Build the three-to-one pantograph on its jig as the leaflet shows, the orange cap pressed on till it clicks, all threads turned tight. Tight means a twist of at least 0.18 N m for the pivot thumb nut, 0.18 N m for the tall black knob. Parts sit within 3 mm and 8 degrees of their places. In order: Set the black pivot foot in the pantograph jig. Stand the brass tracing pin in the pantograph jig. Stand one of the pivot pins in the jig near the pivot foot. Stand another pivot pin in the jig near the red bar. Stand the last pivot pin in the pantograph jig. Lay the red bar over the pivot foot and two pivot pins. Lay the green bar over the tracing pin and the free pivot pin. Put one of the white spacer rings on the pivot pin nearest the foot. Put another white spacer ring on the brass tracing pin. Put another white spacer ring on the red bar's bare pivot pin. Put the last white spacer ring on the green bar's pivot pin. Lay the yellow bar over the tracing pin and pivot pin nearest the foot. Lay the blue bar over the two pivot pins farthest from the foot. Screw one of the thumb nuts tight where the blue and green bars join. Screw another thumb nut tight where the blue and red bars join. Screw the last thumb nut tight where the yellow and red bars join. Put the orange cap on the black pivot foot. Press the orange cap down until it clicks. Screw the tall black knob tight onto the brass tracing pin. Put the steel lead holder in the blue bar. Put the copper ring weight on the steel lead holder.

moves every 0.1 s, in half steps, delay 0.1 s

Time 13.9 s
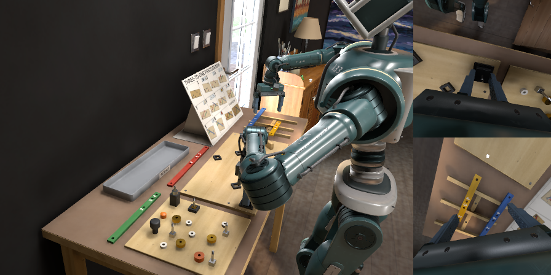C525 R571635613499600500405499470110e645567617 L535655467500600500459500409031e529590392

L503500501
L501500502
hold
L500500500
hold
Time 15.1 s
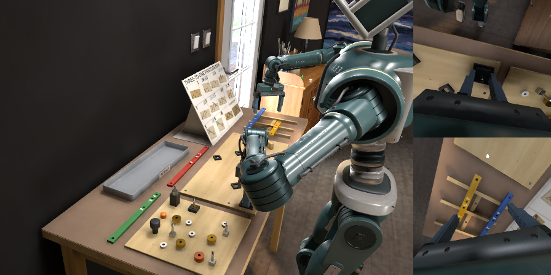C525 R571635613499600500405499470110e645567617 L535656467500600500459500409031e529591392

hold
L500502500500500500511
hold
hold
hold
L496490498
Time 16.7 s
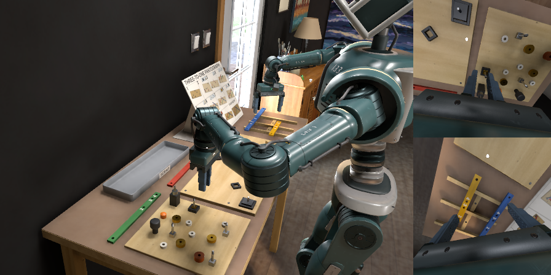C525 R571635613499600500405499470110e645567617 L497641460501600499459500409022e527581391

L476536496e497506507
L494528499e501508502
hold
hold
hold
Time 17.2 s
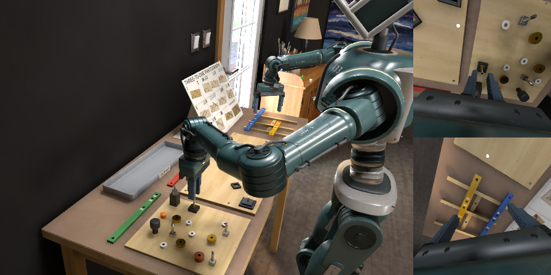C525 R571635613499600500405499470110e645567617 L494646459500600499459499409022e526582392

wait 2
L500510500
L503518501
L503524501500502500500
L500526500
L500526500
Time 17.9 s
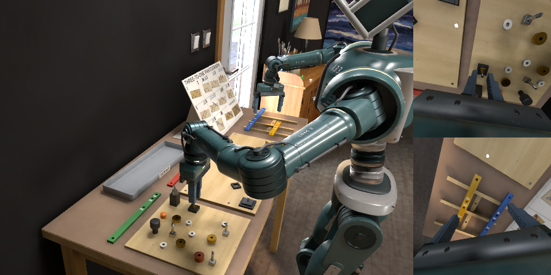C525 R571635613499600500405499470110e645567617 L494650459500600499458499409022e527583392

L500524500
L500518500
L500510500500500500478
L500504500
hold
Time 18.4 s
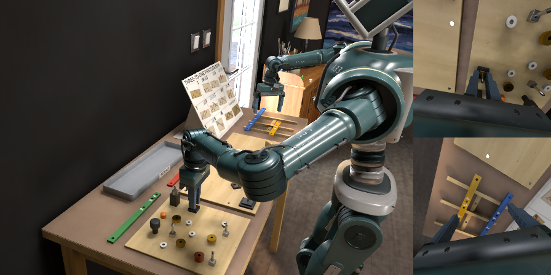C525 R571635613499600500405499470110e645567617 L494655459500600499458499409007e527585393

hold
hold
hold
L504482502
L514466510500498500500
L541462531500490500500
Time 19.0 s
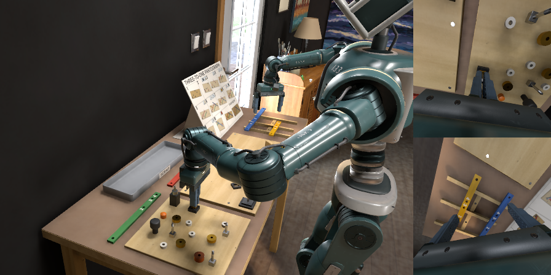C525 R571635613499600500405499470110e645567617 L495652460500600499459499409005e527585393

L567470550500482500500
L586478566500474500500
L594486571500468500500e481516541
L598490573500464500500
L598492573502464499500
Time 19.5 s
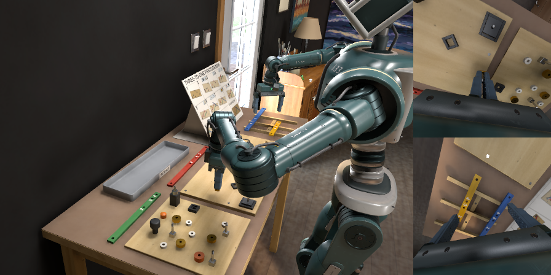C525 R571635613499600500405500470110e645568617 L517646476499600499482499402005e523588401

L598496573502464499500
L597500571500464500500
L594504571500464500500
L589506567502464499500
L576510556502468499500
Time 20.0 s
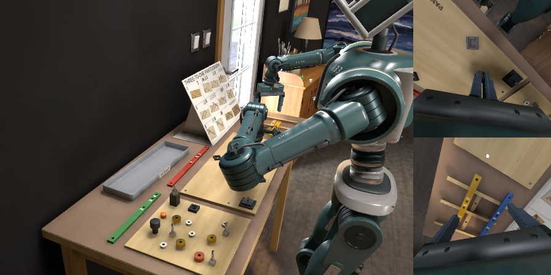C525 R571635613499600500405499470110e645568617 L542646495499600499514500401005e520600423

L561514544500474500500e510530565
L537520529500484500500e508518540
L516522514
L505514504
hold
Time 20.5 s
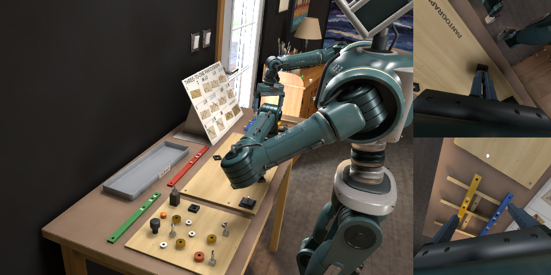C525 R571635613499600500405499470110e645567617 L551650502499600500526500403005e522605433

L500500500
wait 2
L500504500
L500508500499498498500
L500510500
L500510500
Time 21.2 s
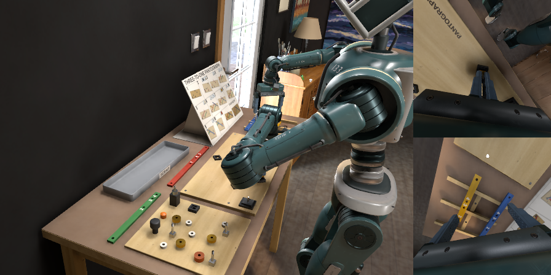C525 R571635613499600500405499470110e645567617 L551651502499600499526500404005e522605433

L500512500
L500512500
L500508500
L500504500
L500500500
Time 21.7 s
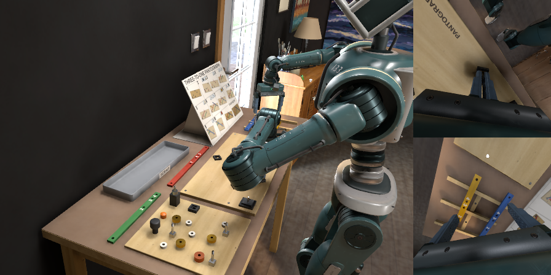C525 R571635613499600500405499470110e645567617 L551654502499600499527499404005e523606432

hold
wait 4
L500500500500500500514
hold
hold
hold
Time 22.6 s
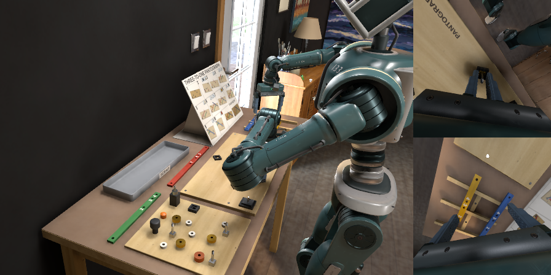C525 R571635613499600500405499470110e645567617 L551654502499600499527499404019e523606432

hold
L498484501
L497460499500502500505
L488436481e479464489
L475420457500500500500e468438461
L460422428e472426425
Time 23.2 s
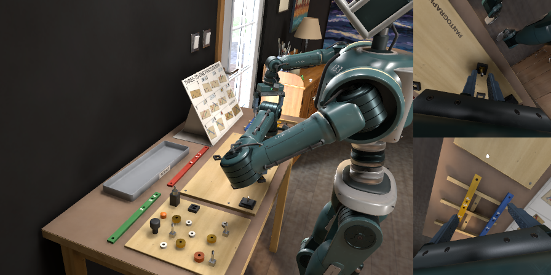C525 R571635613499600500405499470110e645567617 L550646500499600499526499403024e521603432

L449434404
L445450390
L442464385
L441476384
L442484381
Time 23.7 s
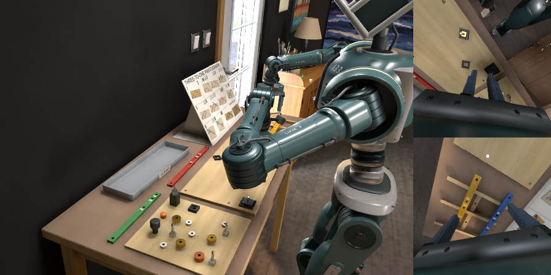C525 R571635613499600500405499470110e645567617 L535630473500600500527500404024e524583395

L442494381
L442504381
L446520383
L447536389
L461556416
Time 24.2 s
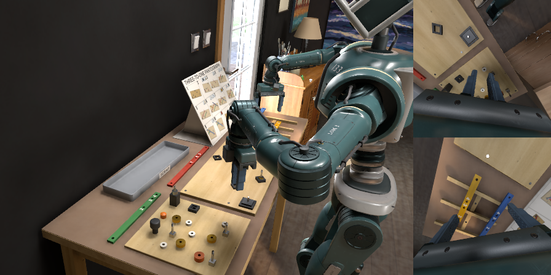C525 R571635613499600500405499470110e645567617 L521631442501600500527499404024e547569370

L480570449
L491566478
L496550493
L500528500
hold
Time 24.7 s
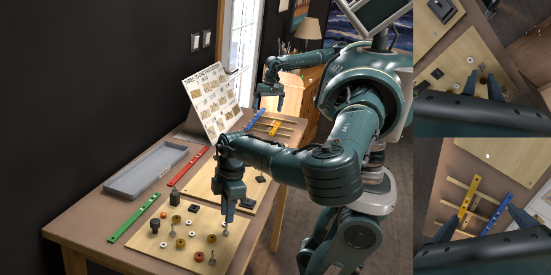C525 R571635613499600500405499470110e645567617 L517646432501600499527499404024e549569368

hold
hold
hold
L500512500
L500524500
L500532500
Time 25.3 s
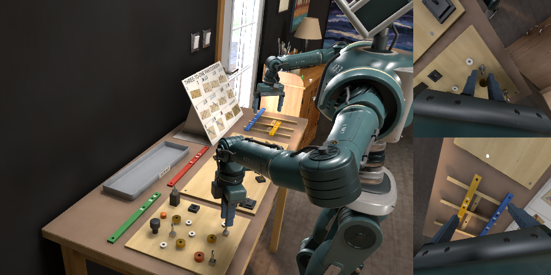C525 R571635613499600500405499470110e645567617 L517649432501600499527499404024e549570369

L500532500
L500524500
L500516500501500502476
hold
L500502500500500500500
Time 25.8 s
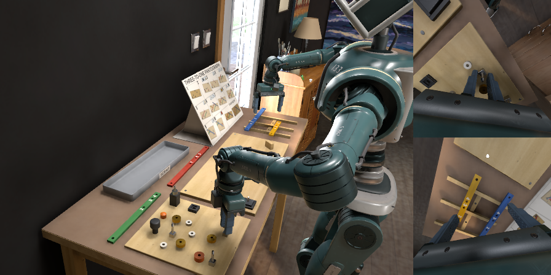C525 R571635613499600500405499470110e645567617 L517655432500600500527500404013e548572369

hold
hold
hold
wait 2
L503482508500502500500
L504464521500508500500
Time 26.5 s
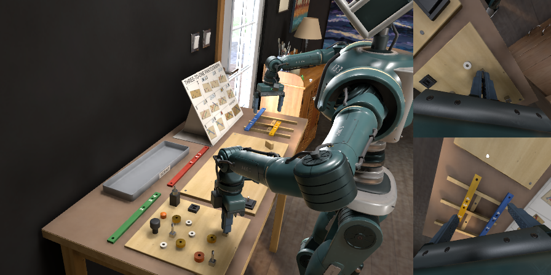C525 R571635613499600500405499470110e645567617 L517654432501600500527499404005e548572370

L511456552500520500500
L518462585500534500500
L521470609500544500500
L523478620500548500500e423554581
L524486622500550500500
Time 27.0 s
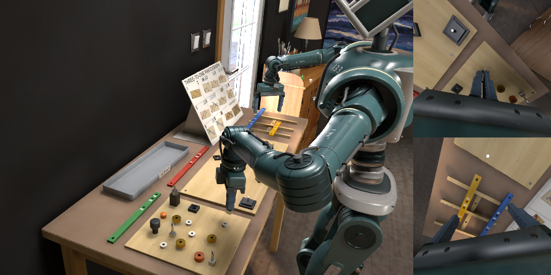C525 R571635613499600500405500470110e645567617 L520644452500600500500500400005e535582382

L524492622500550500500
L523500620500550500500
L523508615500548500500
L521518598502542499500
L516526575502534499500
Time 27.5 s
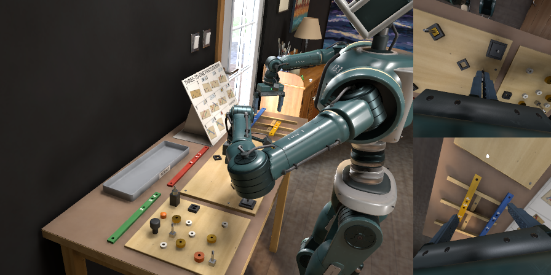C525 R571635613499600500405500470110e645567617 L526644483500600499456499410005e521593410

L509530541501520502500
L503530517501508502500
L499518503
L500506500
hold
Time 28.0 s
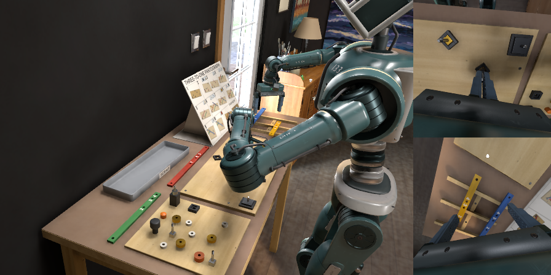C525 R571635613499600500405499470110e645567617 L528650491499600500445499417005e520596416

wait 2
L501502497
L502506499499500498500e497496499
L500510500
L498510501
L500500500
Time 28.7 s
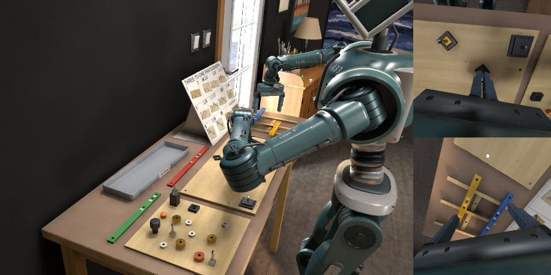C525 R571635613499600500405499470110e645567617 L528651491500600499445499417005e520596416

hold
hold
hold
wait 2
L495500503
L492502503501498502500
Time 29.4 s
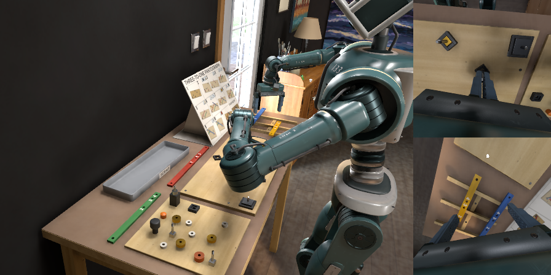C525 R571635613499600500405499470110e645567617 L528651491500600499445499416005e520596416

L497502499
L503500498
hold
L504500500
L499502503
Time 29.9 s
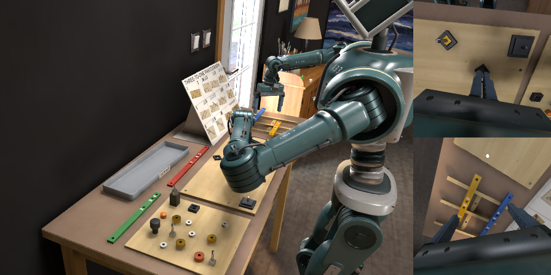C525 R571635613499600500405499470110e645567617 L528651490499600500446499416005e520596415

L494502506
L495500503
hold
L498500501
L500500500
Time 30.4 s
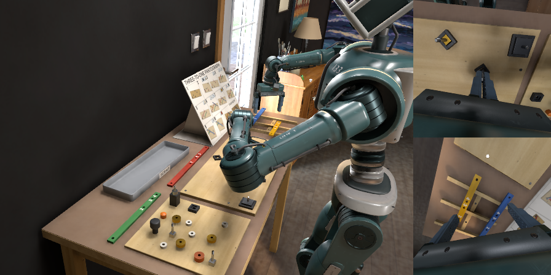C525 R571635613499600500405499470110e645567617 L528652491500600499446499416005e520596416

hold
hold
hold
L501504502
L501508502
L500508500
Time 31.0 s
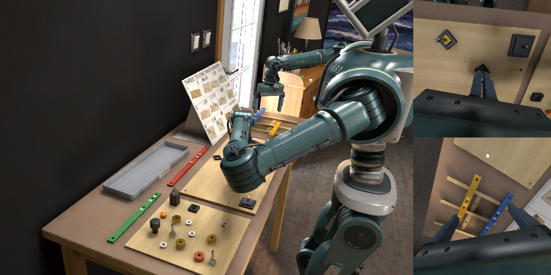C525 R571635613499600500405499470110e645567617 L528652491499600499446499416005e520597416

L498506501
hold
hold
L500500500
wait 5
L500500500500500500514
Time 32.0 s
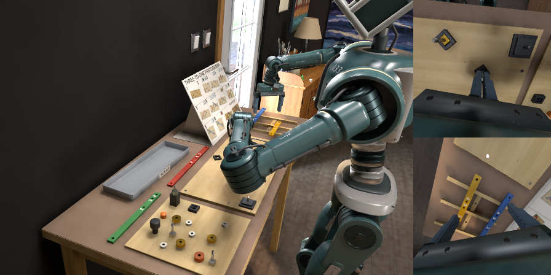C525 R571635613499600500405499470110e645567617 L528653491499600500446499416005e521597416

hold
hold
hold
L500494500
L500474500
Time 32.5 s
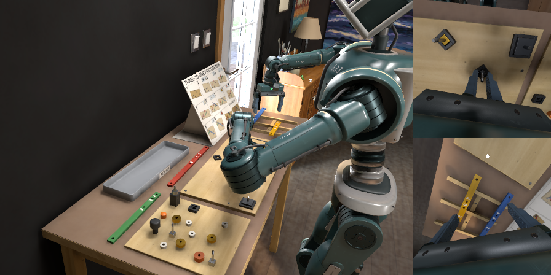C525 R571635613499600500405499470110e645567617 L528653491499600500446499416019e521597416

L493450493500502500505
L476430470
L456424445
L439432422
L429448410
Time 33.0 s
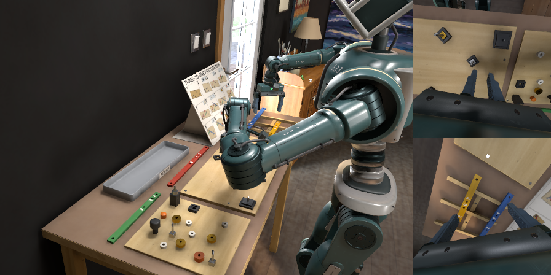C525 R571635613499600500405499470110e645567617 L520636480499600500445499416024e521587405

L425462403500502500500
L423472400
L419480397497502499500
L419490397
L419500397
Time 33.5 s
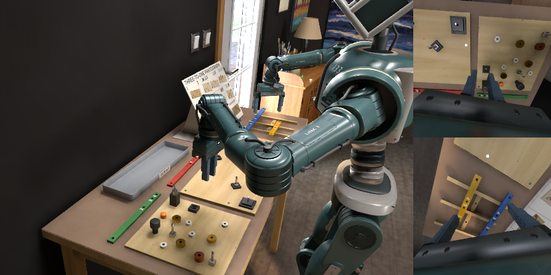C525 R571635613499600500405499470110e645567617 L499630454501600499444499417024e530578386

L420510399e529478463
L424526401500502500500e522486475
L432542415e517496482
L455560443498502501500
L476566470
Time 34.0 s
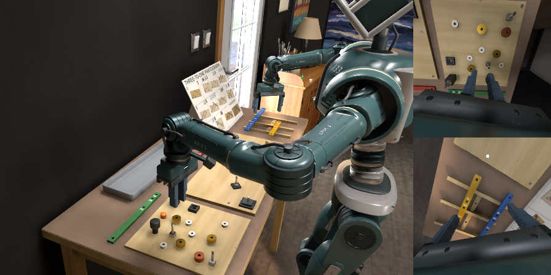C525 R571635613499600500405499470110e645568617 L481638431501600499443500418024e535576380

L492556491
L499538498
L501518502
hold
hold
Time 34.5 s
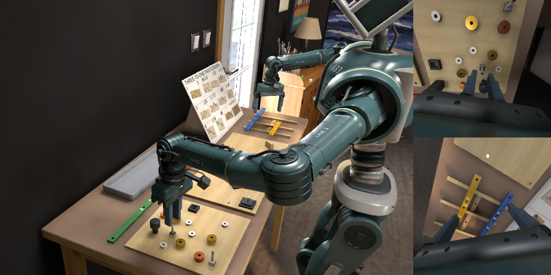C525 R571635613499600500405499470110e645567617 L480647430501600499443499418024e535578381

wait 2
L500512500
L500526500501500502500
L500534500
L500532500
L500524500
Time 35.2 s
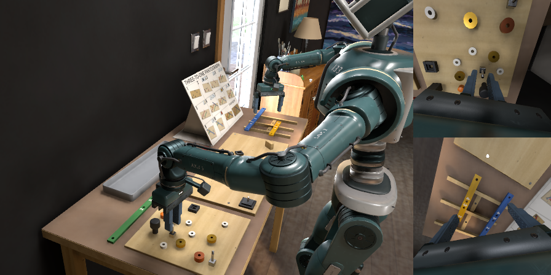C525 R571635613499600500405499470110e645568617 L480653430500600499443499418024e535580381

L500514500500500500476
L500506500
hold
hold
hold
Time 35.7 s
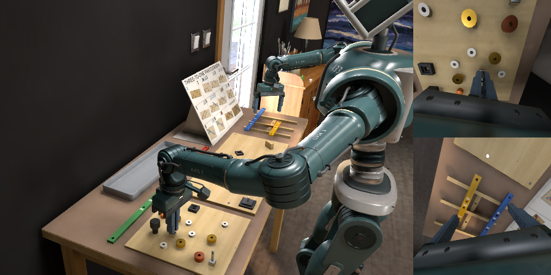C525 R571635613499600500405499470110e645568617 L480655430500600499443499418005e535581381

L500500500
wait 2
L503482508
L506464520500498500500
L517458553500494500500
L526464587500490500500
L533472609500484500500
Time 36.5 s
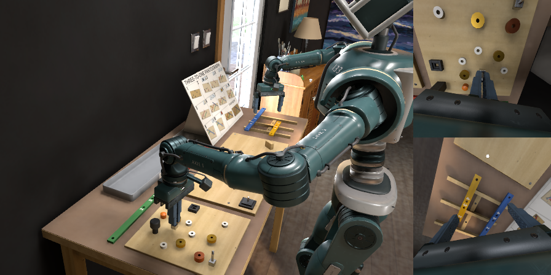C525 R571635613499600500405499470110e645568617 L482649435500600499445499417006e534580382

L536478617500478500500e460516556
L538484620500474500500e458516564
L538486620500474500500
L538490620502474499500
L538492620502474499500
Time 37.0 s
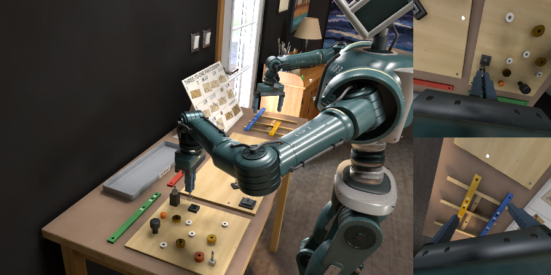C525 R571635613499600500405499470110e645567617 L492643469499600498464498407005e521586402

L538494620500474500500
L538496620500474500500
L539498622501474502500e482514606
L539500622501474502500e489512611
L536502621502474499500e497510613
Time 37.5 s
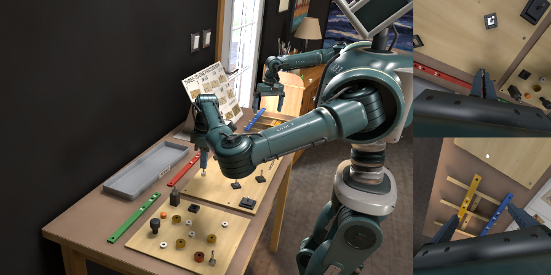C525 R571635613499600500405500470110e645567617 L502641501498600498487498401005e516591430

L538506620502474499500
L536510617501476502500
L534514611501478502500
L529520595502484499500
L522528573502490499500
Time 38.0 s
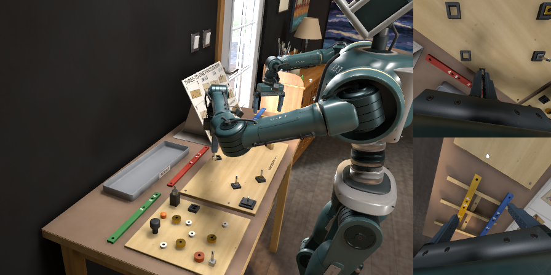C525 R571635613499600500405500470110e645567617 L511644531498600498509498400005e520593459

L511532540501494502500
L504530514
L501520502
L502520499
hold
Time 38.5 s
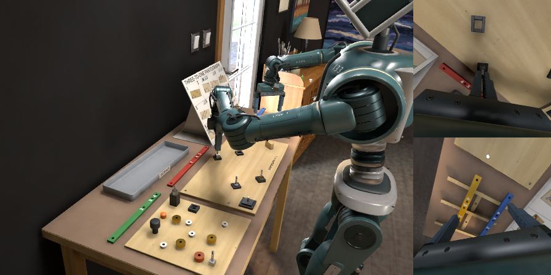C525 R571635613499600500405499470110e645567617 L513648539497600499513499401005e523594464

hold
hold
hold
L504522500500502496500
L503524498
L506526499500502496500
